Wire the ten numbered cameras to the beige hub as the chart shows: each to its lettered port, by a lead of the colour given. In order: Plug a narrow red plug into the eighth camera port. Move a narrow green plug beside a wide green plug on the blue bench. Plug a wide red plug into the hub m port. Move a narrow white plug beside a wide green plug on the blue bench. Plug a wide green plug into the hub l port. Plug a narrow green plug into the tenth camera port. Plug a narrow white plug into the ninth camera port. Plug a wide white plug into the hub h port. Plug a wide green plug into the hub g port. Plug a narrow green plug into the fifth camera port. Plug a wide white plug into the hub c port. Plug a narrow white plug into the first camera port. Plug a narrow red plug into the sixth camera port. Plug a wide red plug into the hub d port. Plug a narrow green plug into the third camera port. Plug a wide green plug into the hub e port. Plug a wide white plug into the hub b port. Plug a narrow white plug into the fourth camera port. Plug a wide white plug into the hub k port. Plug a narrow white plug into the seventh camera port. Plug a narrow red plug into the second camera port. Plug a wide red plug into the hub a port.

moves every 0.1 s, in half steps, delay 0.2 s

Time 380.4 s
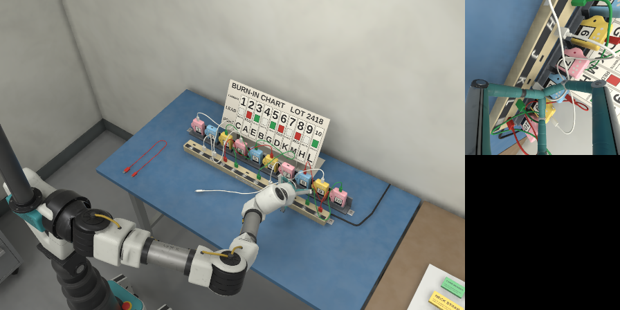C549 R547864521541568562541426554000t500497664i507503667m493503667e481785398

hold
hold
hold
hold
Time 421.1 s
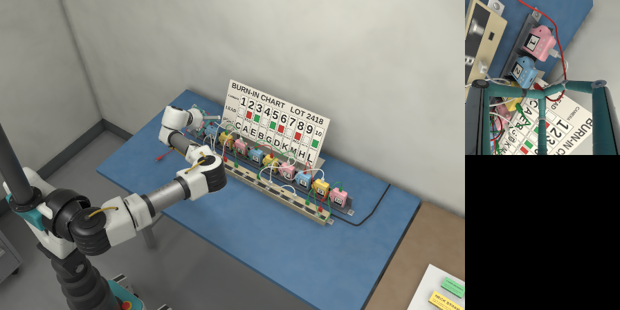C549 R466848605544567560539426555000t500498664i507503667m493503667e467781478

hold
R496502502495498504500
R493506503491496508500
R493506503491496508500
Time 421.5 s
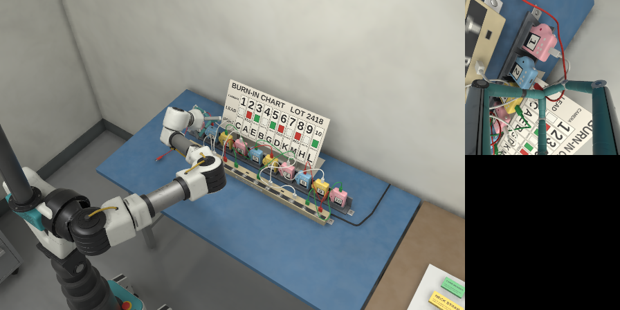C549 R466849605542569559539427556000t500498664i507503667m493503667e467781478

R494506501
hold
hold
hold
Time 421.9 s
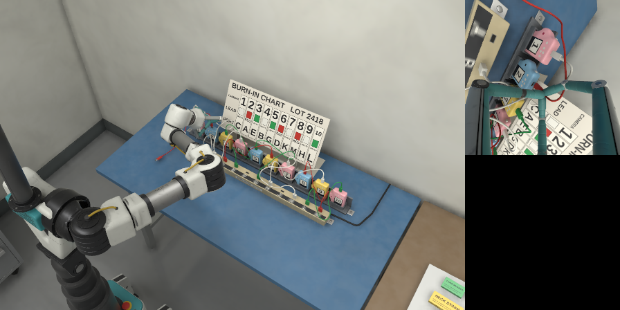C549 R465851605539572557540430559000t500498664i507504667m493503667e467780479

R497498499
R497494499
R498494496
R498494495
R498496495
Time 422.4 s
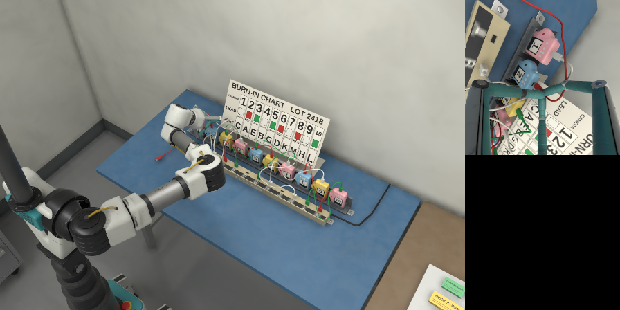C549 R465850605539572557541431559000t500498664i507504667m493503667e467780479

R498498496
R497504499
R498506501
R497508499
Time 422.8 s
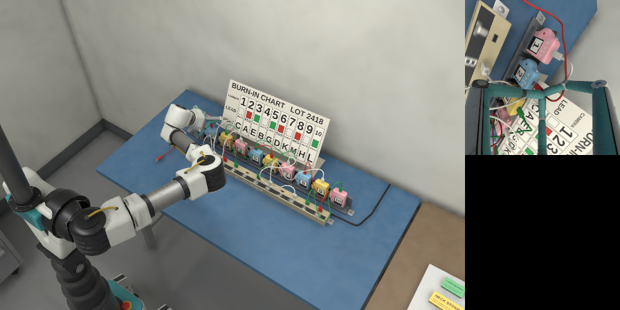C549 R465850604539572557541430559000t500498664i507504667m493503667e468780478

hold
R497506499
hold
hold
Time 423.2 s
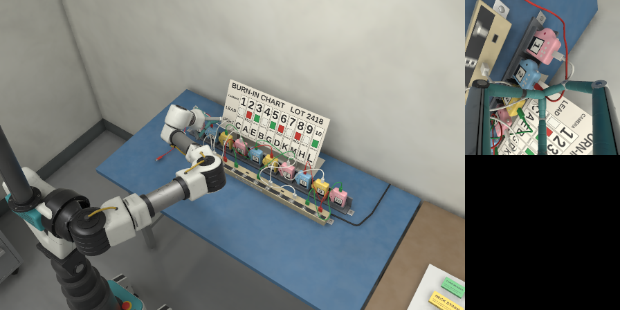C549 R465851604539572558540430559000t500498664i507504667m493504667e467781478

R497510499
R497516499
R497522499
R498526496
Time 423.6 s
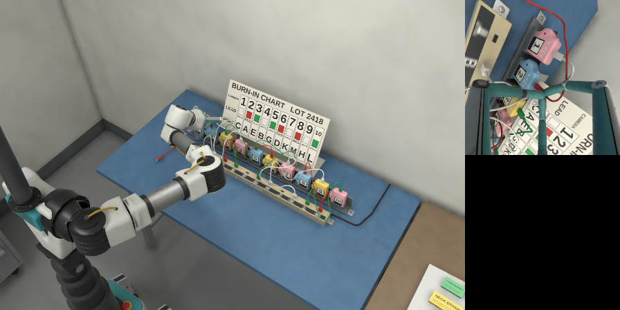C549 R465851604539572558540430559000t500499664i507504667m493504667e467781478

R498528496
R498530496498502501500
hold
hold
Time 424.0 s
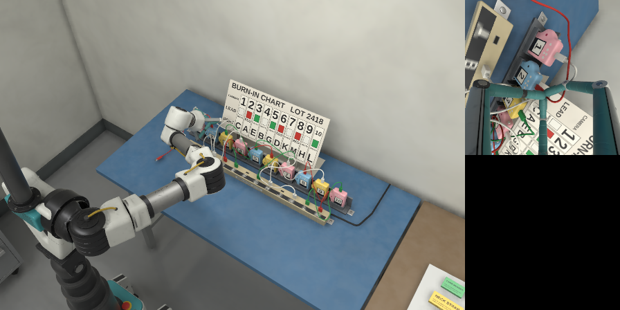C549 R465853604539571558540430559000t500500663i507505667m493506666e467783478

hold
hold
hold
hold
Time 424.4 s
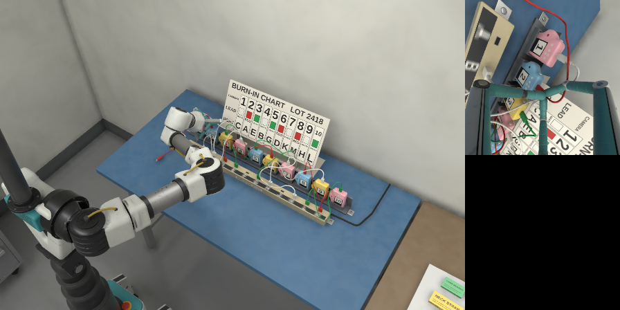C549 R465853604540572557541430559000t500500663i507506667m493506666e467783479

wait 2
R500510500t500500501i491493496m509493496e500498500
R500500500t500494502i497497498m503496498e502492499
R498496501t500488504i503500500m497500500
Rt500487504i505502501m495502501
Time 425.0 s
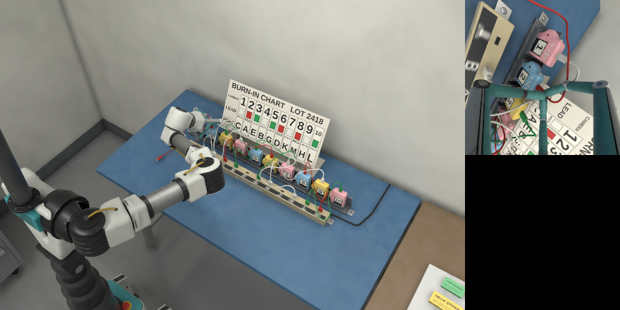C549 R465853604539572557541431559001t500496664i507504666m493505666e467782479

R497496497i506503502m494503502
R494492496
R492484491i501501500m499501500
R486474482
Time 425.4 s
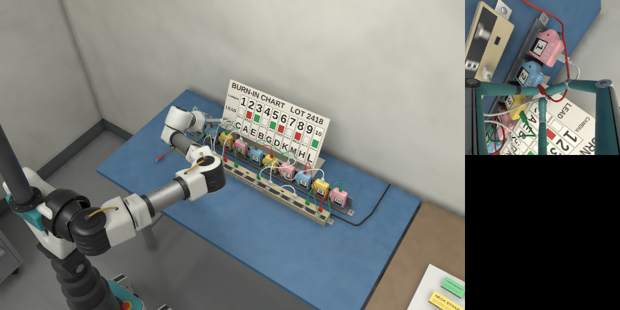C549 R465853604540572557541431559016t500486667i513507668m487507668e467782479

R475456467
R466446454498500501500
R454450446491506510500e513462481
R446466443483512521500e506460493
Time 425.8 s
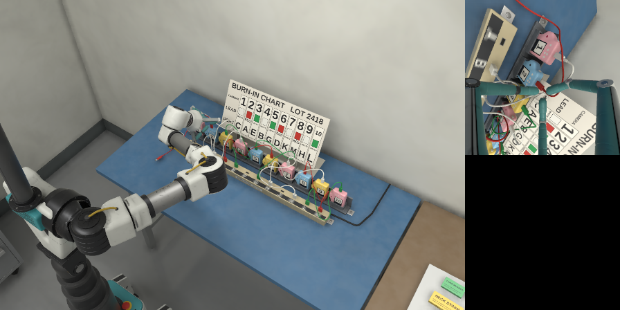C549 R460846598539573557542431559016t500486667i513507667m487508667e470779475

R435480448477516528500e495466509
R431488452474518531500e491474515
R424494457474520531500e484482524
R422498462474518531500e482486528
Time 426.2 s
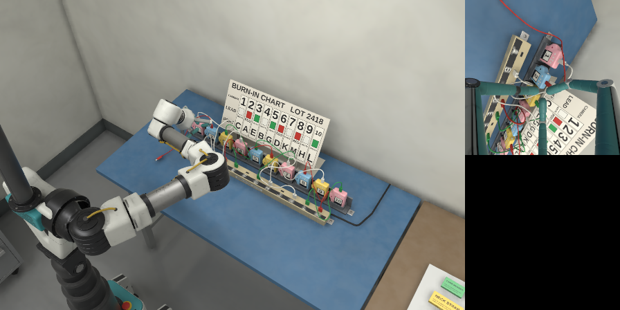C549 R451843589532583545555445562016t500486667i513507667m487508667e470772475

R418504468474518531500
R419508474474518531500
R419514479474518531500
R419520485474518531500
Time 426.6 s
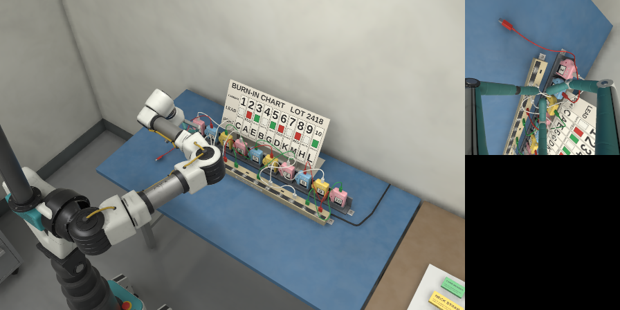C549 R434845581518595527573469561016t500486667i513507667m487508667e466771480

R421526489476518530500
R422532491476518530500
R427538493476518530500
R431542497476518530500
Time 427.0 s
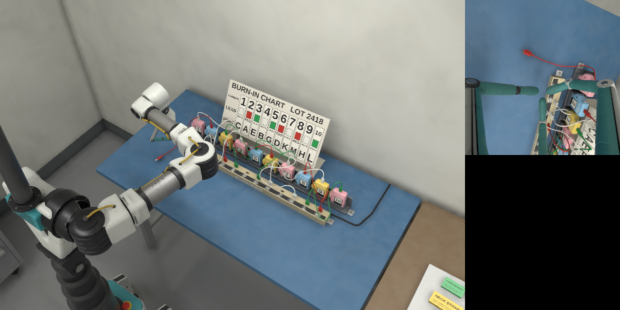C549 R421850578503599512582490556016t500486667i513507667m487508667e461774487

R436552500474518531500e464538533
R442558502476518530500
R452564501476518530500
R464568503478518529500
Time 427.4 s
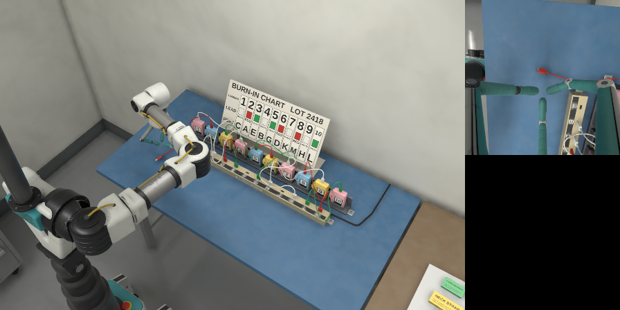C549 R407860577483598496588517545016t500486667i513507667m487508667e454781493

R477568502482514523500
R483562501489508516500
R491540500
R495518498499502503500
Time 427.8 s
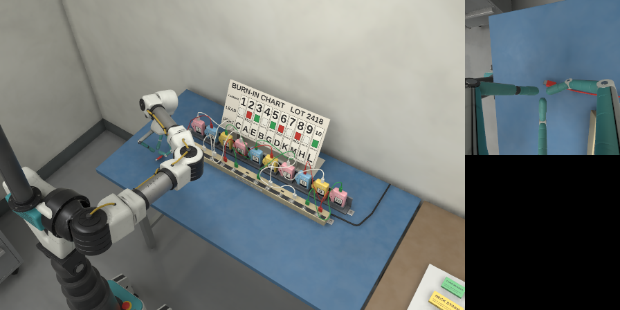C549 R402872576469594488587534535016t500486667i513507667m487508667e449790497

hold
hold
hold
R505498507500488500500
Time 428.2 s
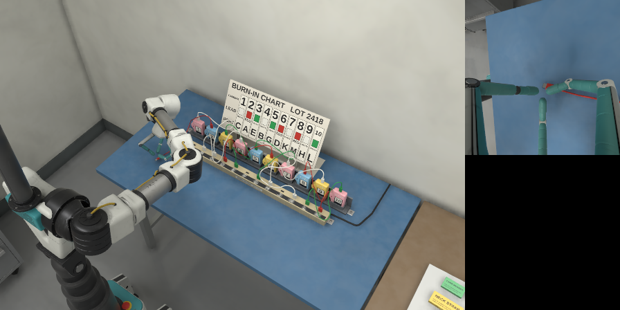C549 R402873576468594488587534535016t500486667i513507667m487508667e448792497

R513498514500474500500
R518498521500466500500
R520498522499464498500
R520498522501466497500
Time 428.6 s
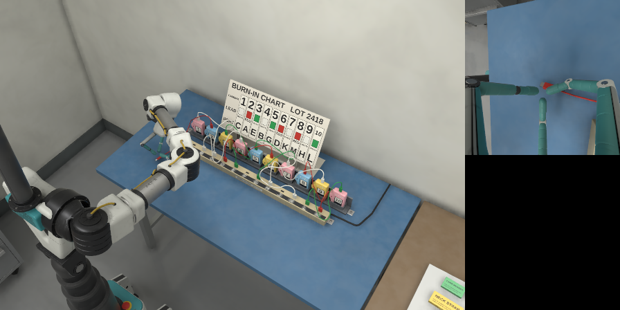C549 R404873578469594484582535545016t500486667i513507667m487508667e444791500

R520498522501468497500
R513498514502478499500
hold
hold
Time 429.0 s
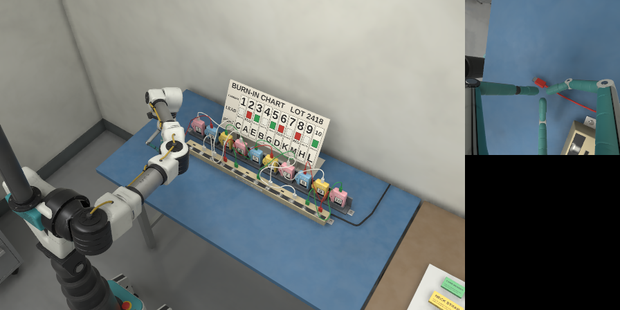C549 R408873582474594478572534561016t500486667i513507667m487508667e435790506

R499498498
hold
hold
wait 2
R498498496
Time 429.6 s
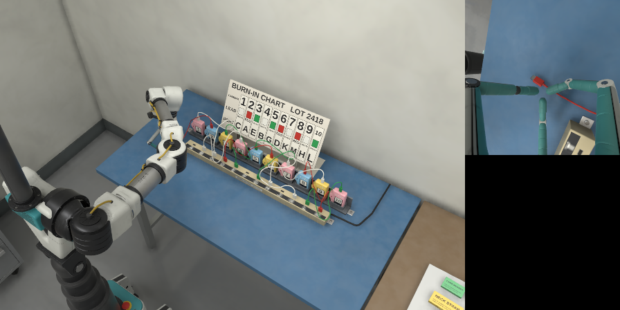C549 R409873582474594479572534561016t500486667i513507667m487508667e435790506

hold
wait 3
Rt500502502
hold
Rt500493503
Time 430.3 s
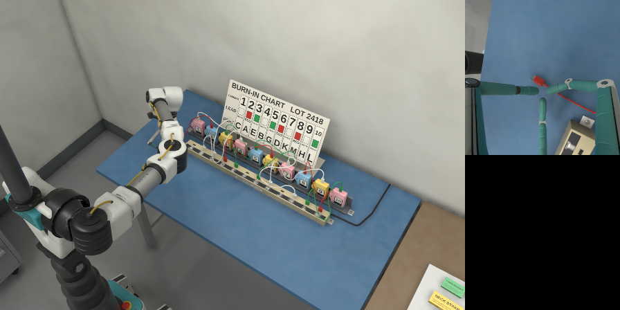C549 R409873582474594479572534561016t500486668i513507667m487508667e436790506

Rt500493503
Rt500493503
Rt500493503
Rt500493502
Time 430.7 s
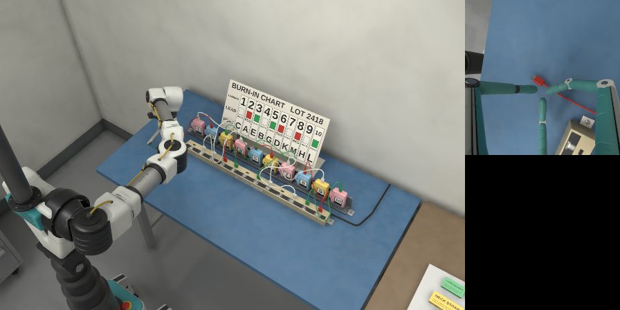C549 R409873582474594479572534561020t500480671i513507667m487508667e436790506

Rt500493502
Rt500493502
Rt500493502
Rt500493502
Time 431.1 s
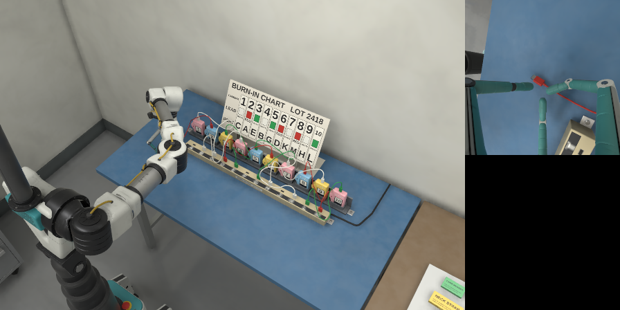C549 R409873582474594479572534561025t500472674i513507667m487508667e436790506

Rt500495502
Rt500496502
R495500498498500501500t500497502
R489512496491498508500t500497502
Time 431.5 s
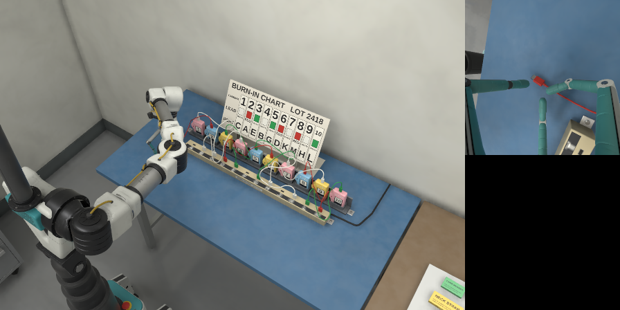C549 R409873582474594479572534561031t500463677i513507667m487508667e436790506

R482522495483498516500t500497502
R481526497484498518500t500497502
R482520495487498515500t500497502e363508547
R489512490t500497502e396510532
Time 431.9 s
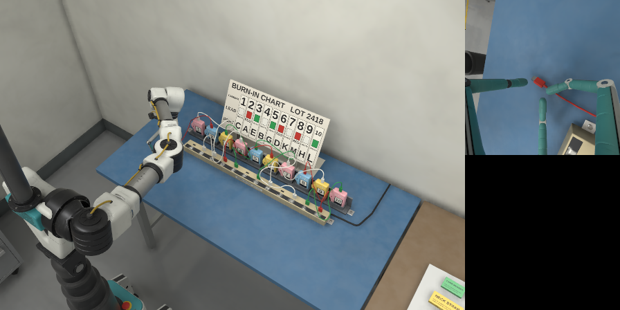C549 R407876581467590471568544559034t500459680i513507667m487508667e424792511

R492504486t500497502e440508518
Rt500497501e480506504
R498498490499500498500t500497501
Rt500497501
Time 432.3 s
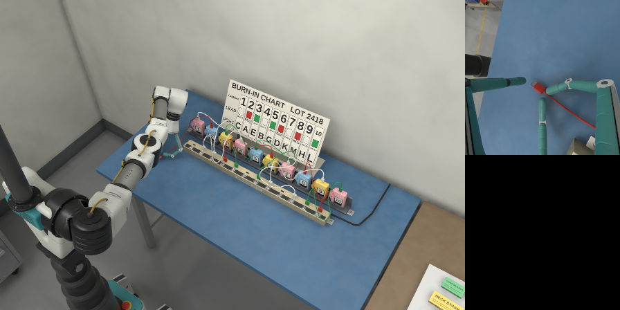C549 R405878580463587468566548558037t500455683i513507667m487508667e411793515

Rt500497501
R498496495t500497501
Rt500497501
Rt500498501e510504498
R499496492t500498501e529512492 B500501500
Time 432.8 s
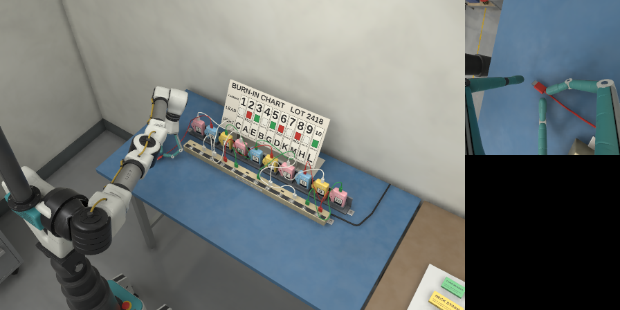C549 R405878580464588468566548557040t500450684i513507667m487508667e410794515

R502498490t500498501e544516485 B501503500
R505498487t500498501e548516481 B501505499
R504498485t500498501e545516483 B501506499
R505496482t500498501e542514482 B501508499
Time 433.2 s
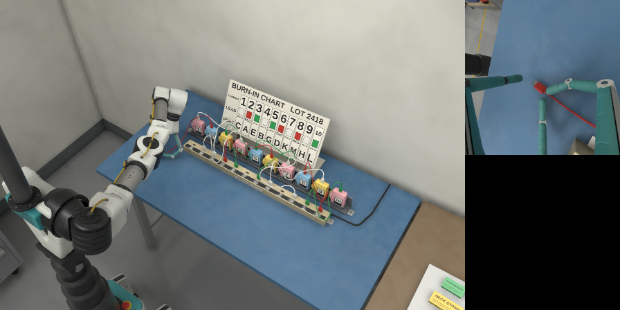C549 R406878580464588468566548558042t500447685i513507667m487508667e417796513

R509496481t500498501 B502510499
R515498478t500498501 B502511499
R515498478t500497501 B502512499
R517498475t500497501 B502513499
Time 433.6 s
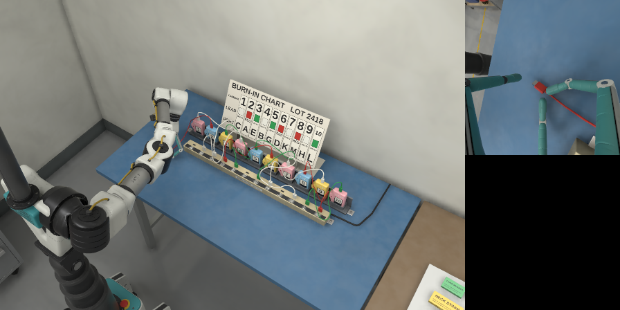C549 R405878580464588468566548557044t500444687i513507667m487508667e422799512

R518496472t500497501 B503514499
R520498471t500497501 B503515499
R520498471500498500500t500497501 B503516499
R520498471t500497501 B503516498
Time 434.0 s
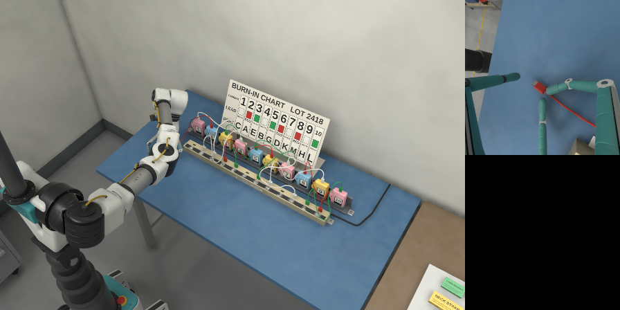C549 R405878580464588468567548557046t500440688i513507667m487508667e427801511

R521496473t500497501 B503516498
R523498472t500497501 B502516498
R521498473t500497501 B502516499
R520498471t500497501 B503515499
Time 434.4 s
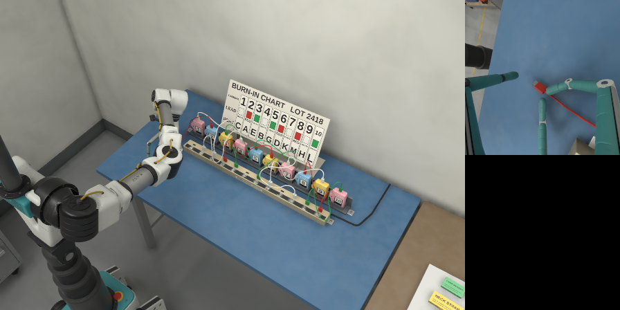C549 R405878580464588468567548557049t500436690i513507667m487508667e429803511

R521498473t500497501 B503514499
R519498474t500497501 B503514499
R517496475t500497501 B502513499
R515496478498498501500t500496500 B502512498
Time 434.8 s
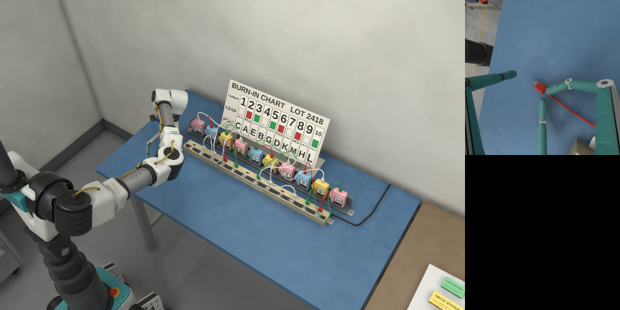C549 R405878580464588469567548557052t500432691i513507667m487508667e430805510

R513498481t500496500 B502511499
R512498484 B502509499
R510498487500500500500t500498501 B501507499
R508496488t500498501 B501506499
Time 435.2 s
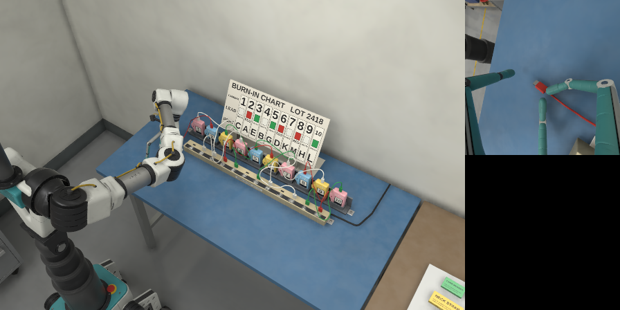C549 R405878580464587468566548557055t500427691i513507667m487508667e429805511

R504498489t500497501 B501505500
R502498495t500496500
Rt500496500
Rt500496500
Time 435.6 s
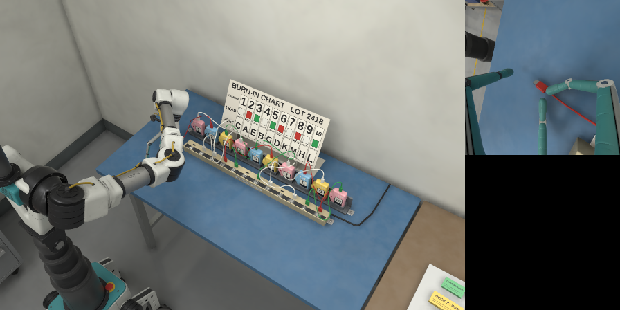C549 R406878579464587468566548557058t500423692i513507667m487508667e430805510

hold
R497498499t500497500
Rt500497500
hold
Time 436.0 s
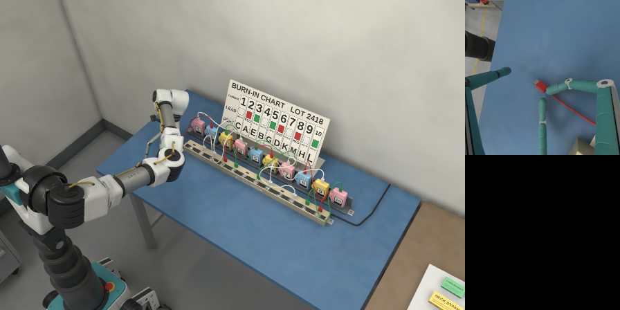C549 R406878579464587468566548557062t500418692i513507667m487508667e430805510

Rt500497500
hold
Rt500498500
Rt500498500
Rt500498500
Rt500498500
R500494500t500522507
R504480505499500503500t500528507
R508468509497500503500t500525505e494468520
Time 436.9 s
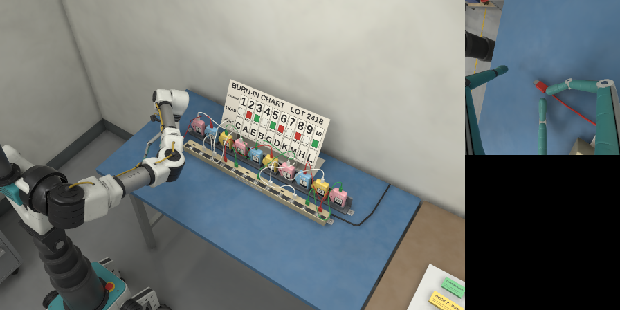C549 R406878579464587468566548557061t500418695i513507667m487508667e430805510

R512462512497500503500t500515501e492456527
R511464510497500503500t500512500e491462524
R507476506t500512500e492480517
Rt500512494
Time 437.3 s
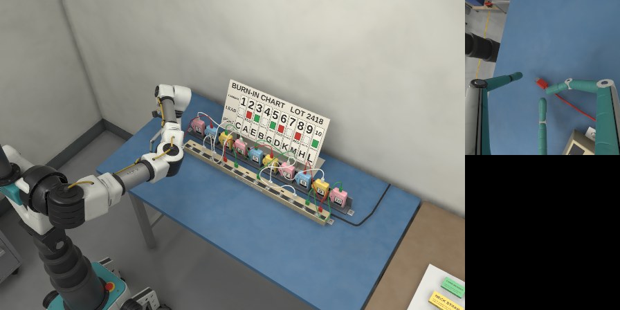C549 R408872581461586466565551556040t500450699i513507667m487508667e429799513

Rt500512483
Rt500512472
Rt500511476
Rt500511486
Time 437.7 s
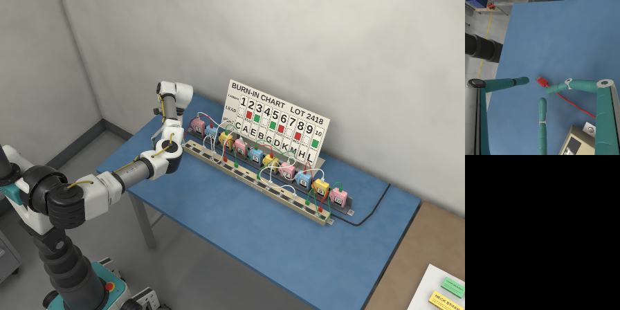C549 R408871581461586466565552556030t500465681i513507667m487508667e429799514

Rt500511496
Rt500510499
Rt500500499i499499500m501499500
Rt500501498i496497498m504497498
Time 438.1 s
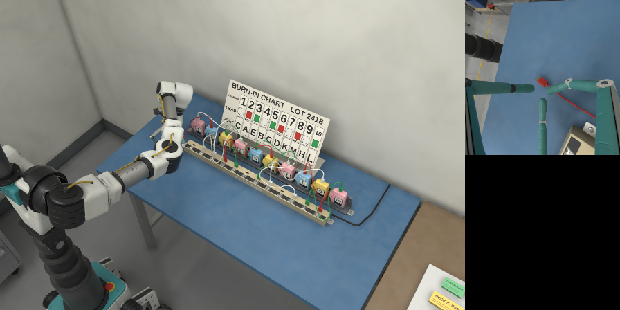C549 R408871581461586466565552556020t500480667i513507667m487508667e429799514

Rt500502502i495497498m505497498
Rt500502502i496498498m504498498
Rt500502502
Rt500493503
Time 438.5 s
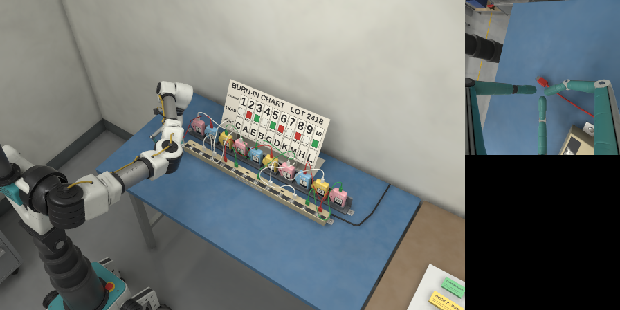C549 R408871581461586466565552556011t500481668i508504665m492505665e429799514

hold
Rt500493503
Rt500493503
Rt500493503
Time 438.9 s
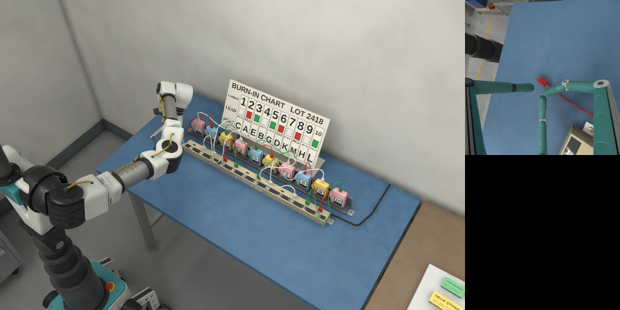C549 R408871581461586466565552556016t500474672i508504665m492505665e429799514

Rt500494502
Rt500496502
Rt500497502
Rt500497502
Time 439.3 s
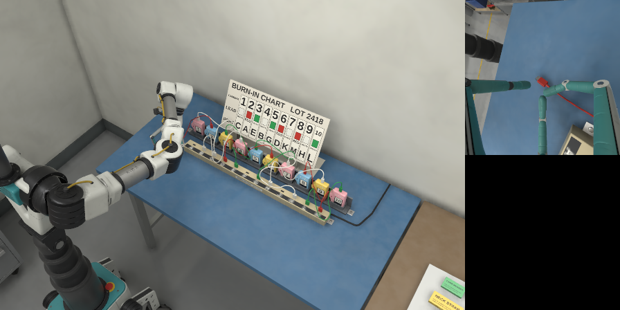C549 R408871581461586466565552556022t500466676i508504665m492505665e429799514

Rt500497502
Rt500497502
R492506497t500497502
R481534491500498500500t500497502
R473558488500496500500t500497502
R475556489t500497502
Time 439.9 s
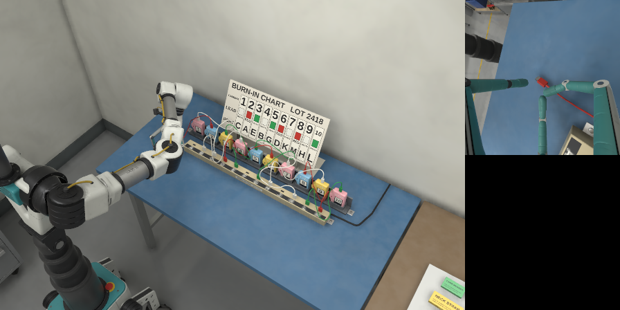C549 R407875581461586466564552557025t500460679i508504665m492505665e429800514

R487534495t500497502
Rt500497502
R497502499t500497502
Rt500497501
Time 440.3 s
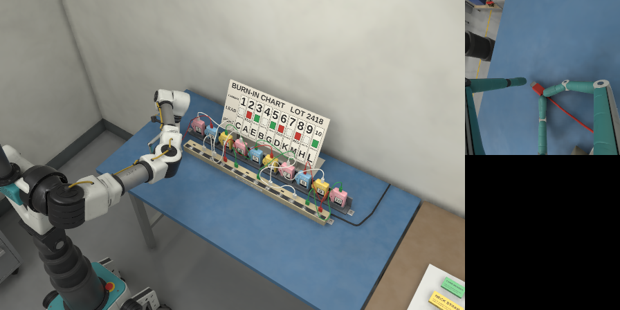C549 R405881580461586466564552557028t500456682i507504665m492505665e427804513

Rt500497502
Rt500497502i501501501
Rt500515489i499500503m501499503
R497500499t500516486i498499503m502499503
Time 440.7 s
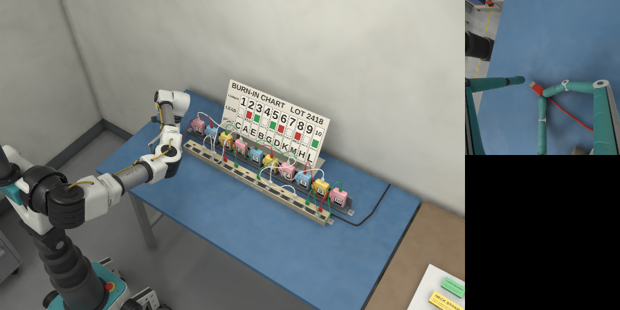C549 R405881580461586466564552557030t500452684i507504664m492505665e427804513

Rt500513486m498501502
R498500501t500506494i502501501
R499500503t500505497
Rt500504499
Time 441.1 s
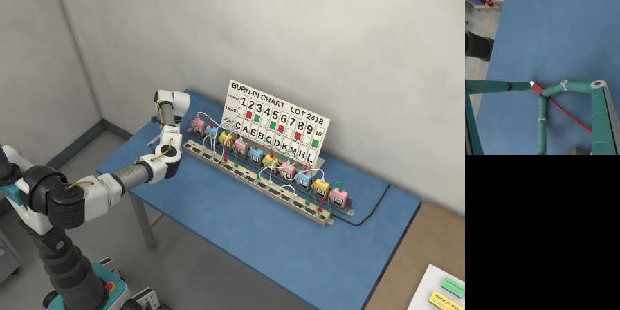C549 R405881580461586466564552557019t500471668i507504668m490505667e427804513

R500498500t500505500
R500498500t500505500
Rt500505500
R498494501t500505500
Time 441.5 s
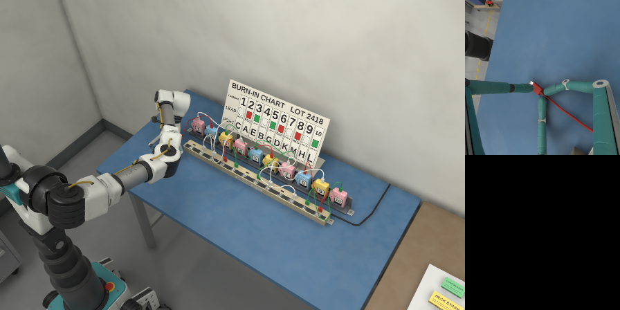C549 R405881580461586466564552557017t500477668i509505668m490505667e426804514

R498486501t500505500
R498474501t500505500
R500464500t500505500
R503454501t500505500
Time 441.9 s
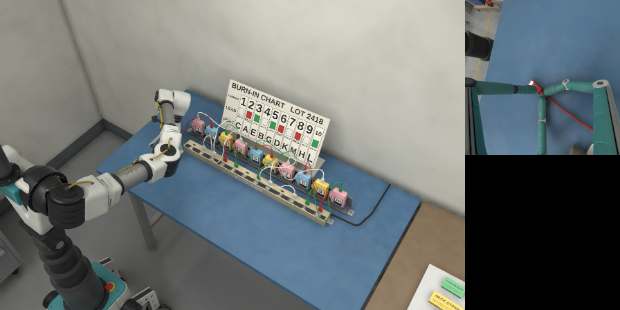C549 R406879581462586466564552557012t500484667i509505668m490505667e427803514

R506448504t500505500
R508448508t500505500
R508454509t500505500
R505470507t500505500
